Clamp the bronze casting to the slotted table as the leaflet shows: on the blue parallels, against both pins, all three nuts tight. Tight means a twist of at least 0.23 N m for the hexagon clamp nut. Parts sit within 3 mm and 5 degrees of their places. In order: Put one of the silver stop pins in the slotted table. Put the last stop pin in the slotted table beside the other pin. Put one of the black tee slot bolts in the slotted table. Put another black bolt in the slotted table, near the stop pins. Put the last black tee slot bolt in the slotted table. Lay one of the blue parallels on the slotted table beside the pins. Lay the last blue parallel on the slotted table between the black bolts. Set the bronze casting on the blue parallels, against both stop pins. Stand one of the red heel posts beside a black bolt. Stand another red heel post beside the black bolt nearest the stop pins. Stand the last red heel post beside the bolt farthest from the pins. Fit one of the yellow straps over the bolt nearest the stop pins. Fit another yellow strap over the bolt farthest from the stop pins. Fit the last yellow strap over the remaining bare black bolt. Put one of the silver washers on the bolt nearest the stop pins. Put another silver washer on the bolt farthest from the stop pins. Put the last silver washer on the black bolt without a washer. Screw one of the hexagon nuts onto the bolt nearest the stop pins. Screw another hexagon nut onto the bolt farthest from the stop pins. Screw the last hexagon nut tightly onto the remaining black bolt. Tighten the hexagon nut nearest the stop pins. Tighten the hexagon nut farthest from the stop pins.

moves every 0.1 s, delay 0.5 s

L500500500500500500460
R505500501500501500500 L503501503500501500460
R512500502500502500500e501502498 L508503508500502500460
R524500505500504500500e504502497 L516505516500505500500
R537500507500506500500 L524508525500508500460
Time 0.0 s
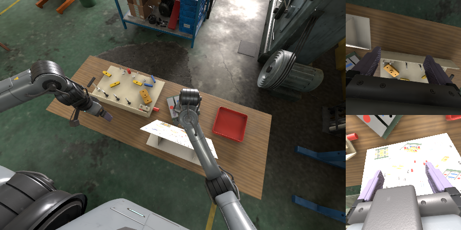C569 R513666314500600500593500462094e540638234 L407655313500600500407500538094e351571271

R546500507500508500500 L531510532500512500460
R550500505500510500500 L535512533500515499468
R551500503500511500500e515501497 L535512533500516499500e551476542
R551500501500512500500e515501497 L535512534500516499500e556479538
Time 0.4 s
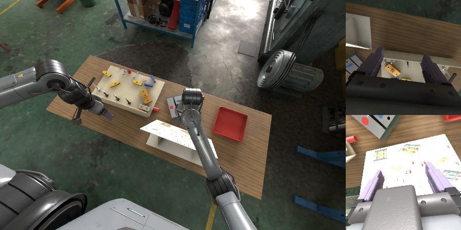C569 R516665314500600500592500460094e540638233 L410656316500600500408500540076e352567274

R551500499500513500500e517500496 L535511535501516499500e554489532
R552499497500513499500 L535512534501516500500
R550499494500513499500 L534512533500514500500
R550500492500514500500 L532511532500512499500e544506518
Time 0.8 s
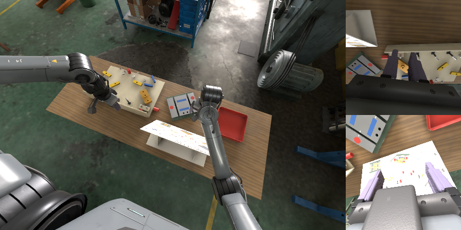C569 R538666314500600500586500449094e549639230 L425661325500600499417500556022e372549290

R550501490500514500500 L526508526501510499500e541498512
R549500488500513500500 L516504516501506500500e532495507
R548500486500513500500 L508501508501502500500e517497503
R547501483500513499500 L502501503
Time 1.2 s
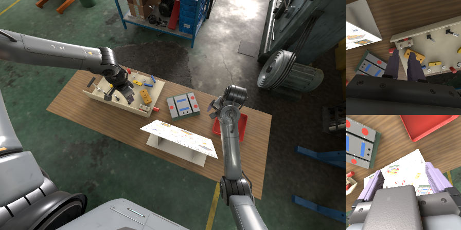C569 R559666316500600500574500433094e553639231 L439666344499600500434500575022e394544310

R547500481500512499500
R546499480500511500500
R544500478500510500500
R542501477500509499500
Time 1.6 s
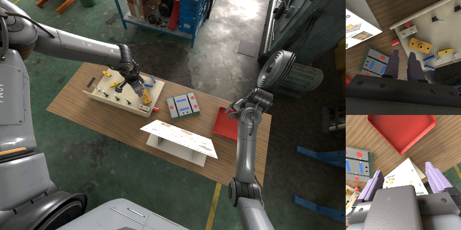C569 R581666311499600500558500419094e561638229 L448669354500600500444500583022e412544315

R534500480500507499500
R523500486500504500500
R511500493
R504500498
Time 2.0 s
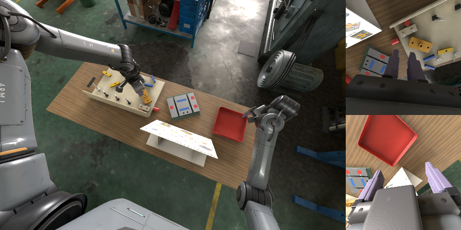C569 R600665303500600500544500410094e569638225 L449669354500600500444500583022e413544315

hold
R500500500
hold
hold
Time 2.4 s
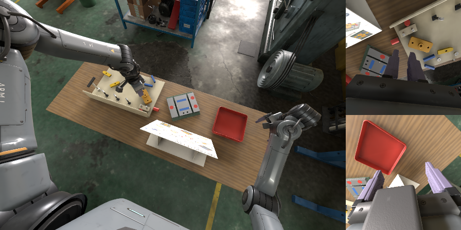C569 R615666294500600500534501406094e573638221 L449669354500600501444500583022e413544315

hold
R500504500e501503500 L500503500e500503500
R500510500e501510500 L500510500e500509500
R500516500e501516500 L500516500e500516500
R500520500e500520500 L500521500e500520500
R500525500e498522500 L500525500e501524501
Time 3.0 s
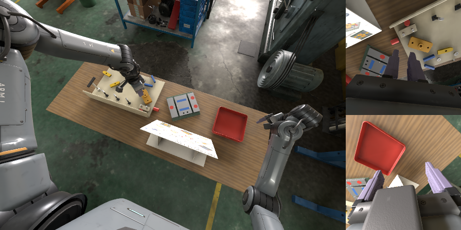C569 R615666294500600500534500406094e574638220 L449669354500600501444500583022e413544315

R499525500e498522499 L500525499e501523501
R499522500e500521500 L500521500e500521500
R501521500e500521500 L500521501e500521500
R501521500e500521500 L500521500e500521500
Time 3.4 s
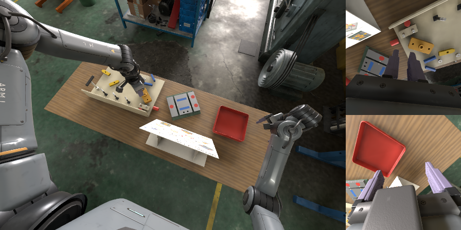C568 R619667294500600500535500406094e578638220 L452670353500600501443500582022e417544315

R500520500e500521500 L500521499e500521500
R500520500e500521500 L500520500e499521500
R500521500e500520500 L500521500e500521500
R500520500e500520500 L500520500e500520500
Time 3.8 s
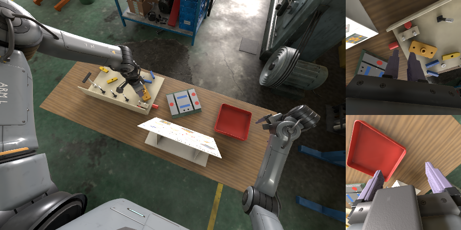C569 R618665297500600500536500407094e578635222 L450668354500600501442500581022e416541315

R500519500e500520500 L500519500e500520500
R500520500e500520500 L500519500e500520500
R500520500e500520500 L500520500e500520500
R500518500e501520500 L500518500e500519500
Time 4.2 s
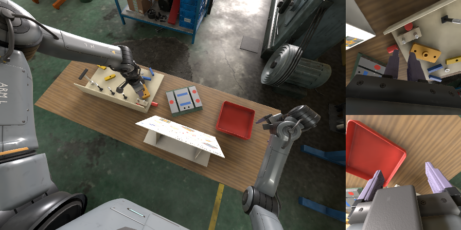C568 R617669294500600500536500407094e576639220 L450672352500600501442500582022e415545314

R500513500e503519501 L500514500e499515498
R500507500e502511501 L500507500e499509499
hold
R500500501
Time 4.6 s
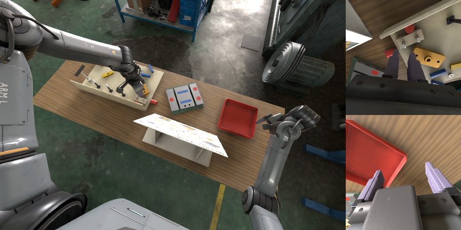C569 R616668291500600500537500407094e576639216 L448671347500600501441500581022e414545308

hold
hold
hold
L500493500e494498498
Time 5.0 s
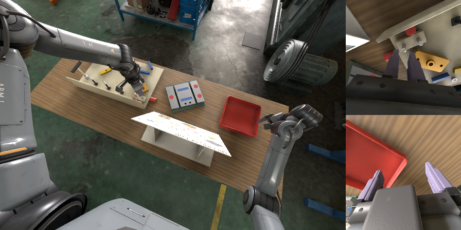C568 R616664293500600500536500407094e576637219 L448668350500600501442500582022e413542311

L500485500e489498497
L500477501
L500469500
L500459500
L500452500e487477487
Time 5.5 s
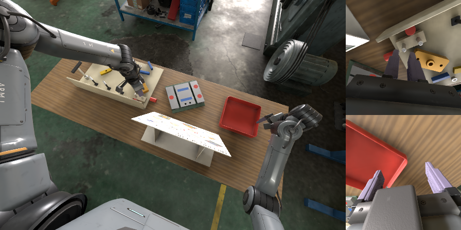C568 R616664293500600500536500407094e576637219 L448668351500600501442500582022e413543311

L500450500e485481487
L500453500
L500465500
L500478500
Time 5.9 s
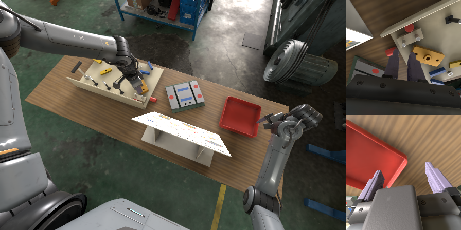C568 R616664293500600500536500407094e576637219 L448658351500600501442499582022e409538309

L500490500
L500497500
hold
hold
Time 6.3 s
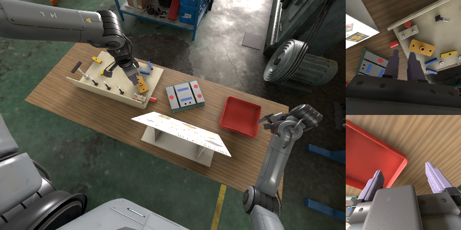C568 R616664293500600500536500407094e576637219 L448636351500600501442499582022e403528303

hold
L499499500
L498498500500501499500
L496496500
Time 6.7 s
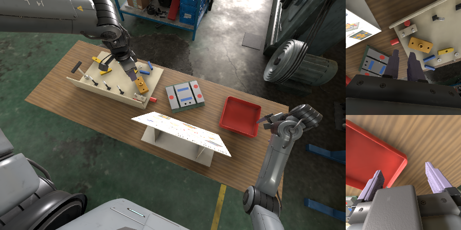C568 R616664293500600500536500407094e576637219 L448630351500600501442500582022e402525301

L494495500500501499500
L492493501501502498500e492494493
L491491500501502497500e490493491
L490490499500502497500e488494491
L489489499500502497500e486494490
L488488499501503496500e485494488
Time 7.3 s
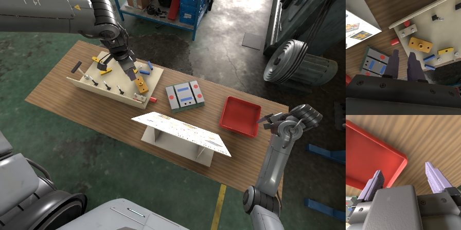C568 R616664293500600500536500407094e576637219 L447629351501600501443500582022e401525300

L486488498501503496500e482494485
L486488496501503495500e481495484
L486487495501503494500e479495482
L485487495502503494500e478497481
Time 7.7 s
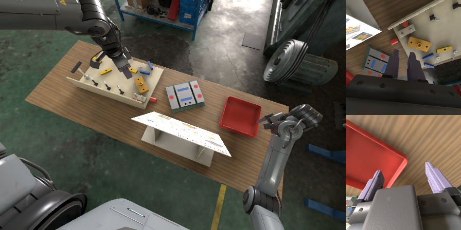C568 R616664293500600500536500407094e576637219 L443626351505600501445502584022e397522297

L484488495502502493500e476500480
L483490494501501492500e475503480
L482491495501499492500e474506479
L481493495502496492500e473510479
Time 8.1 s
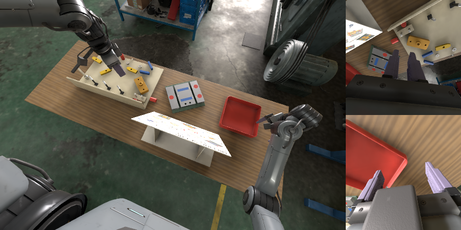C568 R616664293500600500536500407094e576637219 L437620350512599503449504586022e389519291

L480496495501494492500e472514479
L479500495500492492500e473519480
L480504495499491491500e473524481
L483508495498490491500e475528483
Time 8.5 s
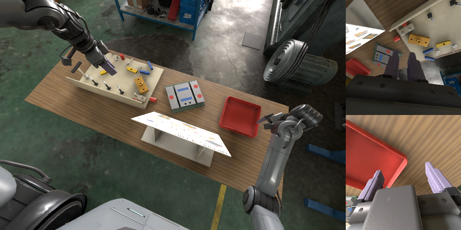C568 R616664293500600500536500407094e576637219 L430615347523597505453507588022e378519281

L488513495497489491500e478532487
L494516495496490490500e480536489
L501518494495491490500e484538493
L509520493494493490500e488539497
